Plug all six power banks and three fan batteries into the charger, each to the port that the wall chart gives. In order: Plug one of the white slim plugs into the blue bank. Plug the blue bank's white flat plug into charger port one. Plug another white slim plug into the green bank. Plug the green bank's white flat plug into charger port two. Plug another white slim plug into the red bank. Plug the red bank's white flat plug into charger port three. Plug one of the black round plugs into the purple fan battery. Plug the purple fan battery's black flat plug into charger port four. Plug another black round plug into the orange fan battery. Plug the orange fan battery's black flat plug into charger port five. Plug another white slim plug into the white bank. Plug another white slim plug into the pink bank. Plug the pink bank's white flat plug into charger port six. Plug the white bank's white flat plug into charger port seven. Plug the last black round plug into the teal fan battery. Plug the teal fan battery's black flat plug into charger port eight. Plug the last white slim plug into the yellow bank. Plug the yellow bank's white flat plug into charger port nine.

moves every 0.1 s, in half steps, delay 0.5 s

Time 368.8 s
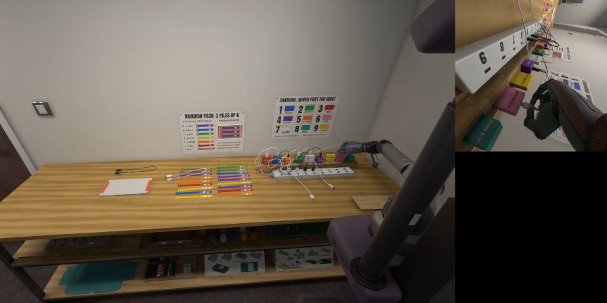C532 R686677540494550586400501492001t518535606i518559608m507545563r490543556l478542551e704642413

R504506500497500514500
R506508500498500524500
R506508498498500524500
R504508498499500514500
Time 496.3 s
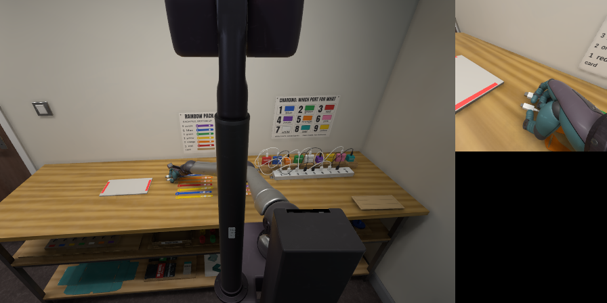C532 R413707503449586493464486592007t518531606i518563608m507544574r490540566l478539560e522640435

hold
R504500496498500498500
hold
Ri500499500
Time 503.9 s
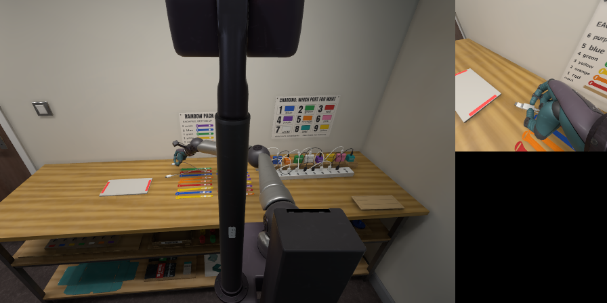C532 R427674504453587486464495593002t517534606i519558608m507545563r490543555l478542551e538620439

R466294447514546495500
R464302423510540495500
R474312398508536497500
R490324380502536500500
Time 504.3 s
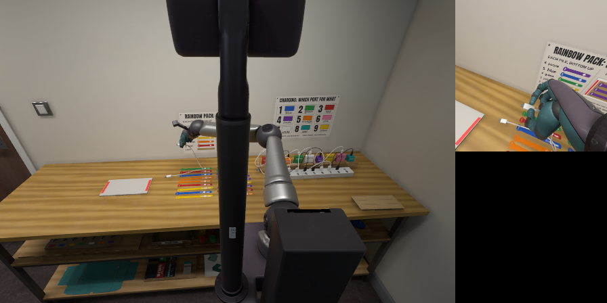C532 R436644507452588507491488599001t516535606i520558609m507545563r490543555l478542551e543594434

R534348373494546504500
R580376375485560513500
R632412389478574524500
R667444402472586532500e574438442
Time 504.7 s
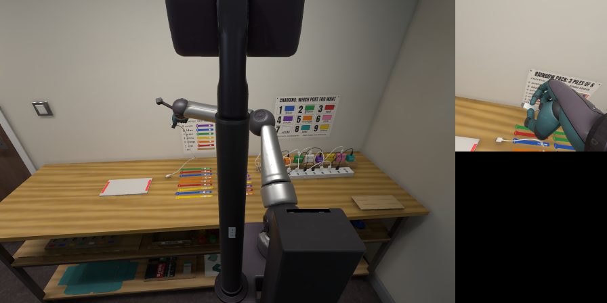C532 R432612502459587526517480596002t517535607i518558609m507545563r490543555l478542551e532577425

R690466415473592538500e596444442
R696478420475596542500
R700482422482598546500
R696486422488598547500e601436378
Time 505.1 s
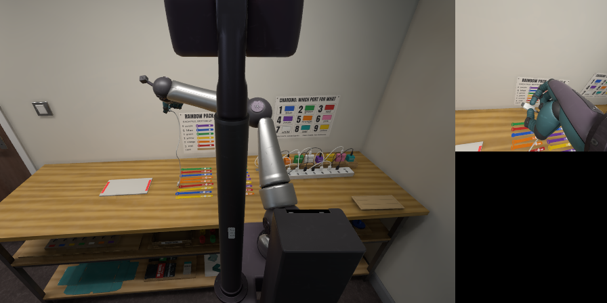C532 R435587484464587534540481590002t517535607i518558609m507545563r490543555l478542551e528563413

R681488427494590545500e580434351
R661490435499582540500e563450361
R646492440501578536500e555468383
R640494445501578536500e557486407
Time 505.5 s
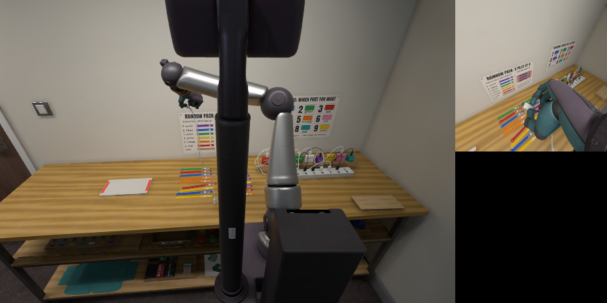C532 R462579470464584540579504562002t517535607i518558609m507545563r490543555l478542551e543553403

R640492447501580536500
R635492455499580536500
R626490464493580539500
R611492477487576543500
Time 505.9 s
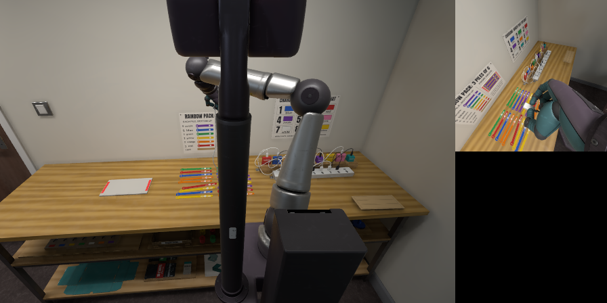C532 R492576460468577555595528517002t517535607i518558609m507545563r490543555l478542551e558543382

R595492486486572545500e537510489
R586492493486566547500e535510489
R580494496490562549500t503516490i503485489m500501499
R580494496498560548500t503512493i503489492
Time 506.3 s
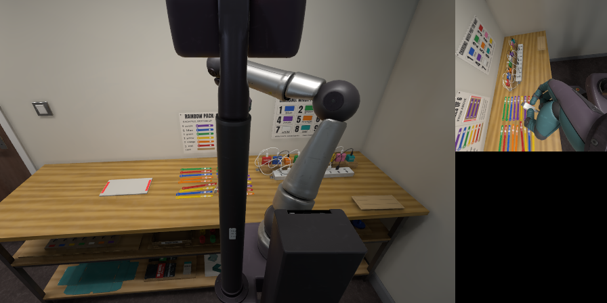C532 R514575453480571568586546477002t517535607i518558609m507545563r490543555l478542551e568541369

R578496496504558546500t502508495i501491494
R578496496511558543500e566528469
R576496496515556541500i499492495e567532461
R576498494521554536500i502492496
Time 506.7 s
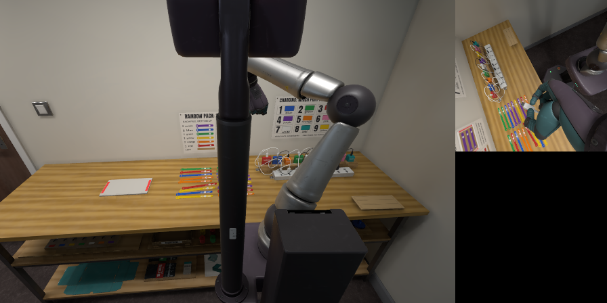C532 R531574450491572569557560444002t517535607i518558609m507545563r490543555l478542551e575543367

R574498494527552534500
R574498494530552528500
R574498494534552521500e547532432
R572498494535550515500e552540446
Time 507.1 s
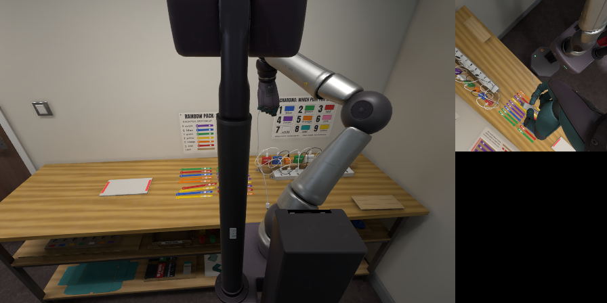C532 R543573450496570572520571432003t518534606i518558608m507546562r490543555l478542551e583546363

R570500496537548511500e552542454
R564500497533542505500e539534457
R554500498528536502500e527526466
R536498497518524501500e518518478
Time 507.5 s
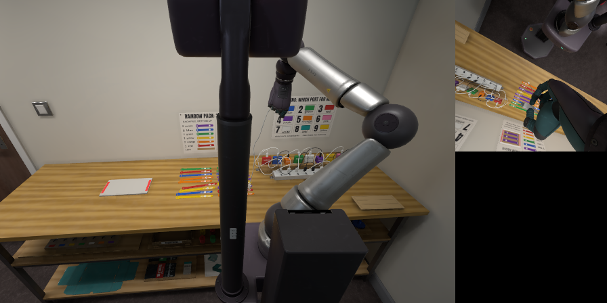C532 R556573450506560580486580441002t518534606i519558608m507546562r490543555l478542551e593551355

R518498499510514499500e511512491
hold
R502500498
R500500498
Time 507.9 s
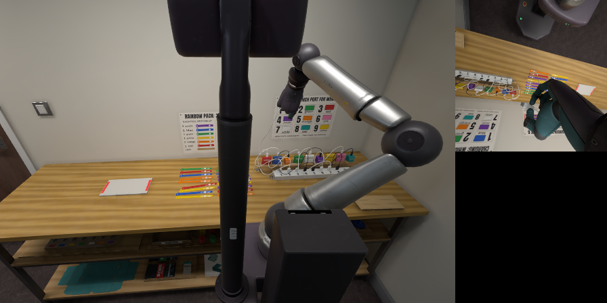C532 R568572450525545586467587464002t518534606i519558608m507546562r490543555l478542551e600557346

hold
hold
hold
hold
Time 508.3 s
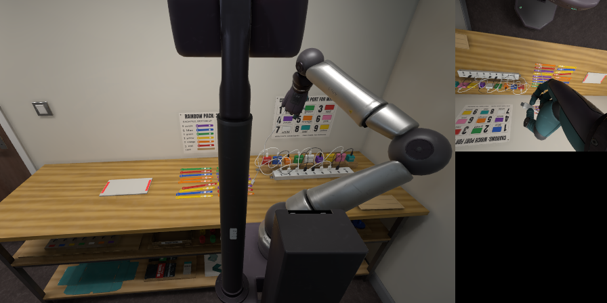C532 R573572450534538586464590475002t518534606i519558608m507546562r490543555l478542551e603560344

R498502500
hold
hold
hold
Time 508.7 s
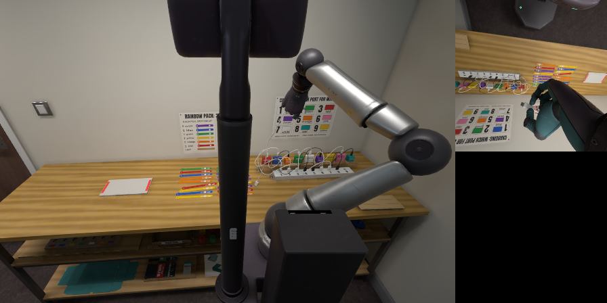C532 R573572450534538586464590475002t518534606i519558608m507546562r490543555l478542551e603560344

hold
hold
B500499500
B500494500
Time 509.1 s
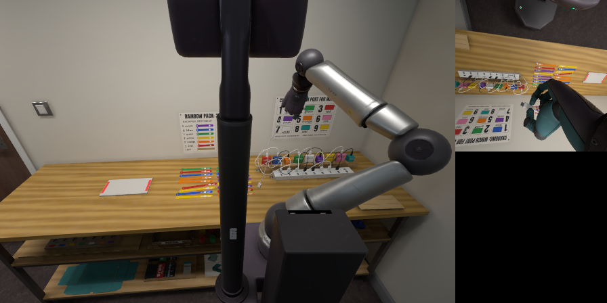C532 R573572450534538586464590475002t518534606i519558608m507546562r490543555l478542551e603560344

B501485500
B503474500
B504463500
B504454500
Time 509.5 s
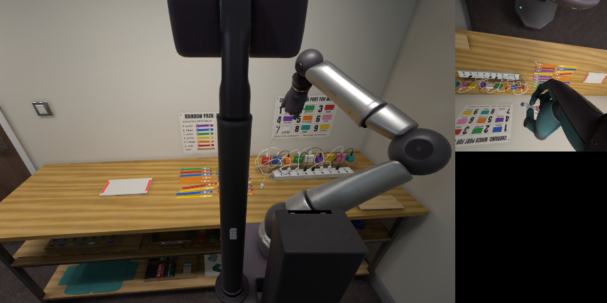C532 R573572450534538586464590475002t518534606i519558608m507546562r490543555l478542551e603560344

R504500500 B504447500
B505442500
B505437500
B505434500
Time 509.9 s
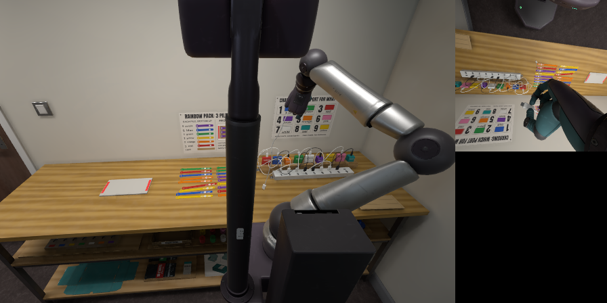C532 R578572450534538586464590475002t518534606i519558608m507546562r490543555l478542551e608560344

B505432500
B506433500
B506435500
B505439500
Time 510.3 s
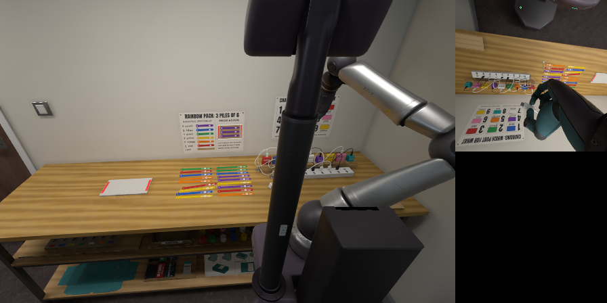C532 R601572452534538586464590475002t518534606i519558608m507546562r490543555l478542551e631560346

B504444500
B504451500
B504459500
B503468500
